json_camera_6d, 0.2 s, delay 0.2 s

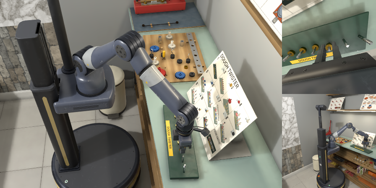R 177 233 1327, 2 70 71, 5 71 -70, 21. Base. Camera 1162, -2 -70 -71
{"arm": {"position": [0.177, 0.233, 1.327], "rotation": [0.999, -0.048, 0.017, 0.046, 0.711, -0.702], "gripper": 0.021}, "base": [0.000, 0.000, 0.000]}

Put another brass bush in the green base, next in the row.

{"arm": {"position": [0.178, 0.239, 1.334], "rotation": [0.999, -0.048, 0.017, 0.046, 0.711, -0.702], "gripper": 0.017}, "base": [0.000, 0.000, 0.000]}
